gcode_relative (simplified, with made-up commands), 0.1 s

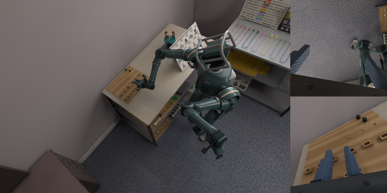R 571 -405 113, 49 -79 -35, -87 -43 -26, 23. L 314 475 378, 0 0 -100, 0 -100 0, 110. Base. Camera 632 667 1548, -5 -52 -85, -93 34 -15

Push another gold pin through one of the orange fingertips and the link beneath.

T1 G91 G1 X19.4 Y12.6 Z-10.8 A-3.7 B2.2 C0.9 S22.9
